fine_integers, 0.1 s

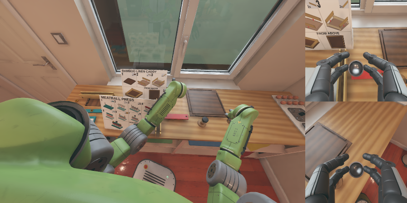R 600 -380 974, 47 -33 -82, -58 -81 0, 32, tips 18 -24 146, 18 24 147, -18 25 147, -18 -25 147. L 602 80 1031, 55 16 -82, 27 -96 0, 32, tips 18 24 147, 18 -24 146, -18 -26 147, -18 26 147. Base. Camera 102 26 1610, 55 22 -81, 37 -93 0
59975,-37990,97420,27002,-8623,8478,3231,1842,-2434,14639,1842,2397,14659,-1842,2525,14675,-1842,-2526,14668,60170,8023,103106,-28933,-4051,-9087,3226,1847,2426,14657,1842,-2400,14638,-1842,-2608,14670,-1842,2643,14697,0,0,0

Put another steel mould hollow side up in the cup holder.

59952,-38045,97424,27006,-8625,8471,3281,1842,-2452,14643,1842,2471,14666,-1842,329,13977,-1842,-324,13968,60146,7962,103139,-28935,-4052,-9085,3276,1847,2444,14662,1842,-2435,14605,-1842,-1504,14372,-1842,1462,14410,1,187,27
